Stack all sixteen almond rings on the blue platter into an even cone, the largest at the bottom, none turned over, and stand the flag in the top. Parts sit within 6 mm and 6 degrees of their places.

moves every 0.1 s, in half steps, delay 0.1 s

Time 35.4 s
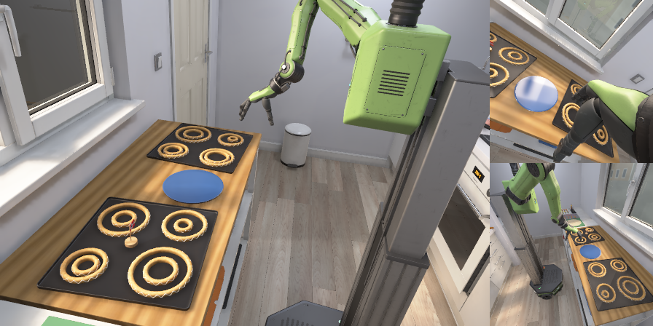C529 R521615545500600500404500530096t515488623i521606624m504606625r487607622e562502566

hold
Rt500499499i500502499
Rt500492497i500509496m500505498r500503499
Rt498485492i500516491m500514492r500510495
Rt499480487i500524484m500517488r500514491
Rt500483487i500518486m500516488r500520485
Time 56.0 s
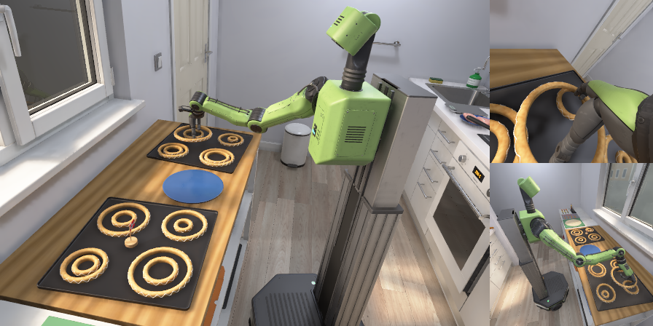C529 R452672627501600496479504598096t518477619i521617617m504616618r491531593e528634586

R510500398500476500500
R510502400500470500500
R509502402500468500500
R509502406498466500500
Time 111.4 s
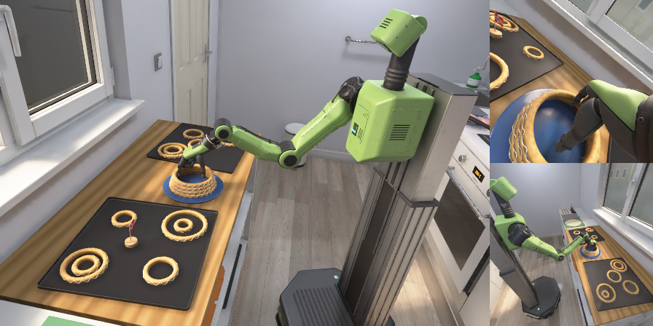C529 R461670530495600499400495497054t515498626i516592626m506543574r490540566e555650543

Rt500503500
R500492500t500503500r501500500
R500474500
R498460500
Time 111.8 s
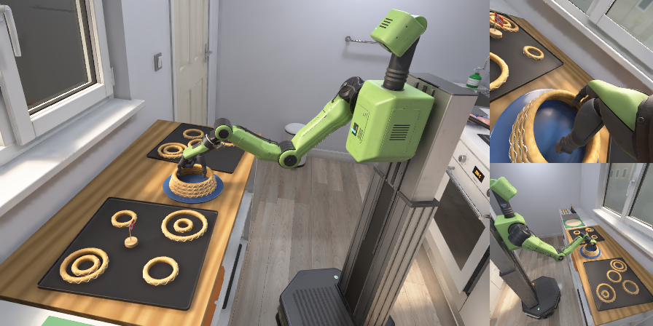C529 R461669530495600499400495497054t515499625i516593625m506543574r490540566e555649543

R498458498
R500468498
hold
hold
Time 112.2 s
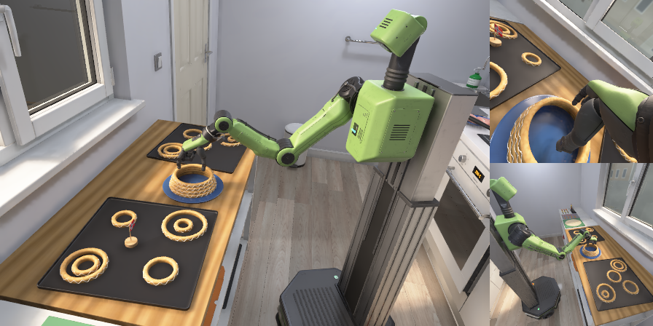C529 R461661529494600499400494497052t515501624i516593625m506543574r490541566e552647543

hold
R500500500
B500500501
B500500510
B500500527
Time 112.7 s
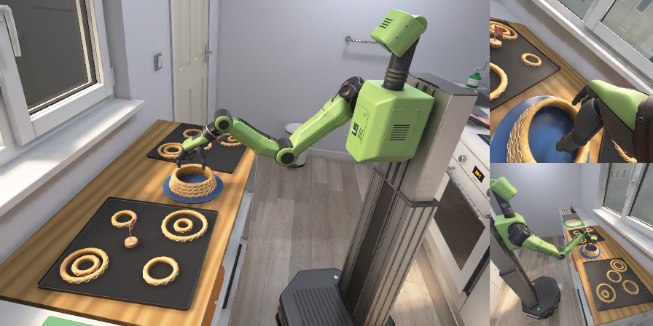C529 R461661529495600499400495497052t515501624i516593625m506543574r490541566e552647543

R500500498 B500500545
R501500496 B500500557
R501500496 B500500562
R500500498 B500500560
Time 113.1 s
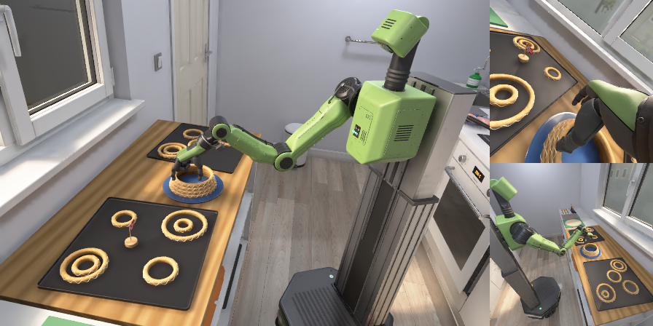C529 R459661504495600498402495483052t515501624i516593625m506543574r490541566e548647533

R500500500500500500500 B500500552
B499500539
R500500502 B499500521
hold
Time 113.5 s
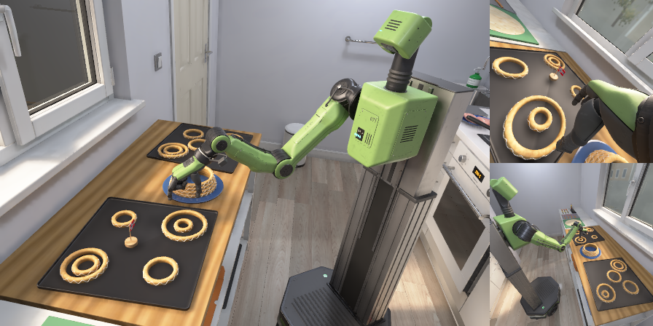C529 R461661479495600497405495469052t515501624i516593625m506543574r490541566e545647519

R501500504
R500500502
hold
hold
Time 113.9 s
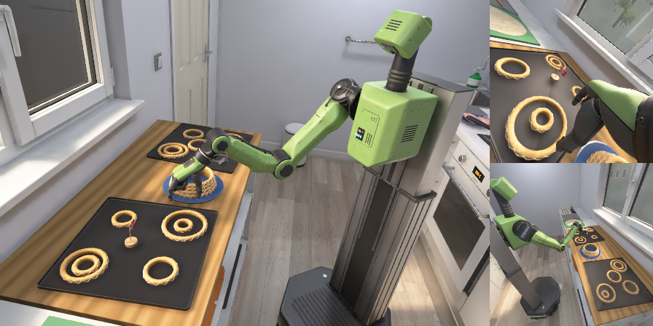C529 R461661479495600497405495469052t515501624i516593625m506543574r490541566e545647518

hold
R503514490500496498500t500492500i500508500
R505528480503492496500t500489499i500511499
R508540471503490496500t500491499
R509544465503488496500
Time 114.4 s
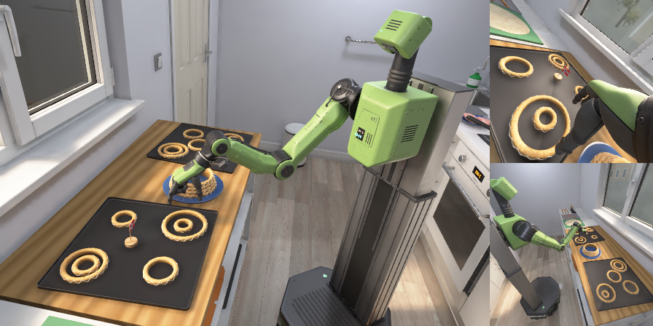C529 R462664477497600498406496466062t515494624i515600625m506543574r490541566e545647517

R509542467503488496500
R506532475503492496500
R504518486500496498500
hold
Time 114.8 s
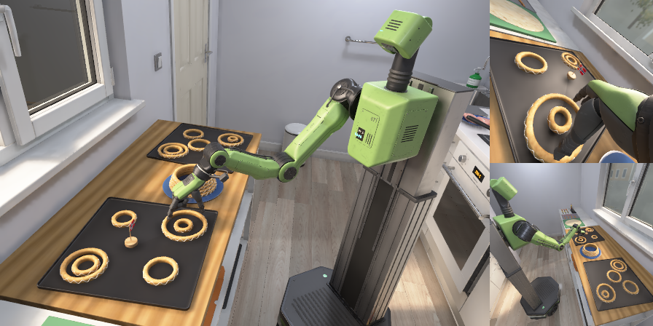C529 R464672470500600500409500458068t515490624i515603624m506543574r490541566e547647513

hold
hold
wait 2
Rt500512501
hold
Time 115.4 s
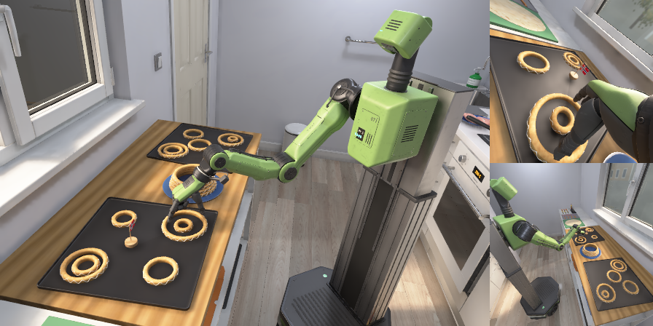C529 R464673470500600500409500458068t515491624i515603624m506543574r490541566e547647513

hold
hold
hold
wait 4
R500510500
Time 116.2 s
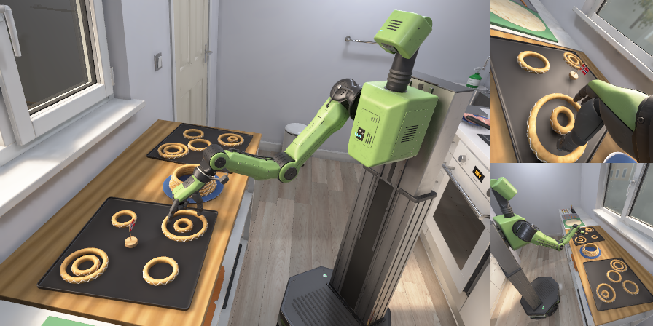C529 R464673470500600500409500458056t515502625i515603624m506543574r490541566e547647513

R500518498
R500524498
R498522498500500498500
R500522498
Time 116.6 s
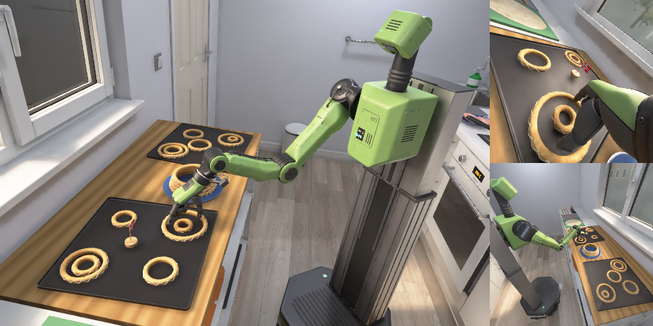C529 R464676470500600500409500458056t515502625i515603624m506543574r490541566e548648513

R500520498
R500514500500498500500
hold
R500500500500500500500
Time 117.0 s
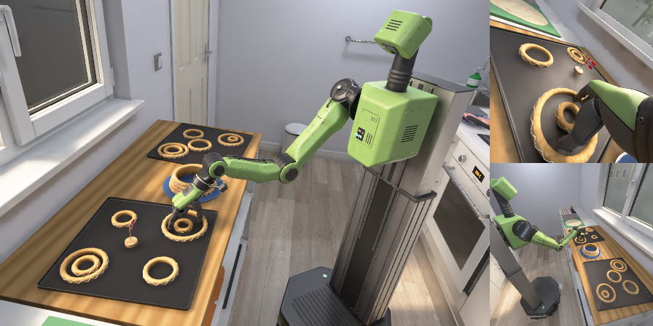C529 R464681469501600500409501458056t515502625i515603624m506543574r490541566e548648513

hold
Rt501498501
Rt502494500
Rt502491499
Rt501489498
Rt501489497
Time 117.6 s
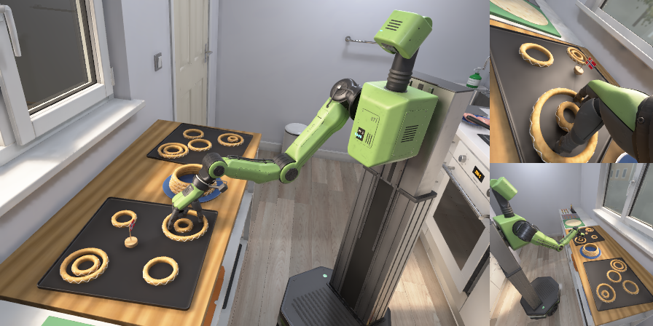C529 R464681469501600500409501458061t517497625i515603624m506543574r490541566e548648513

Rt501488497
Rt502488497
Rt500489497
Rt500488496
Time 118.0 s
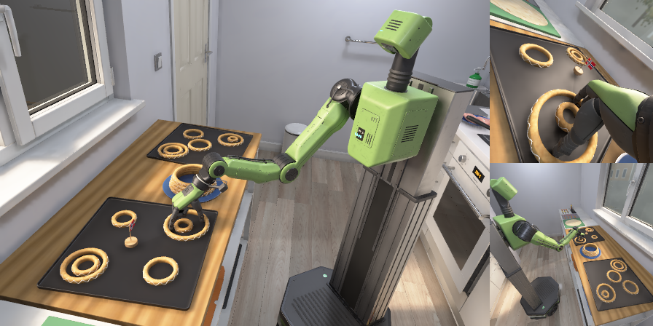C529 R464680469501600500409501458064t518492624i516599626m506543574r490541566e548648513

Rt499487495
Rt500487496
hold
hold
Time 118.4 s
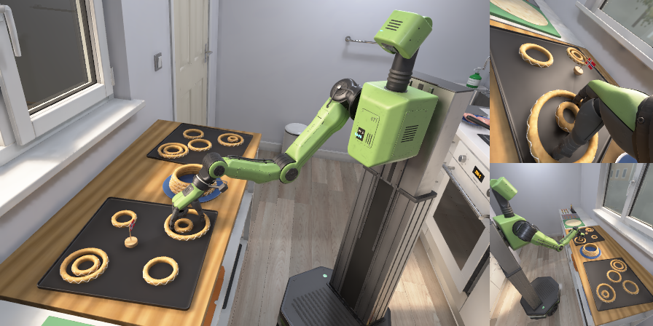C529 R464681469501600500409501458065t517490623i516596626m506543574r490541566e549648513

hold
R500500500
R500498500
R500496500
hold
R500492500
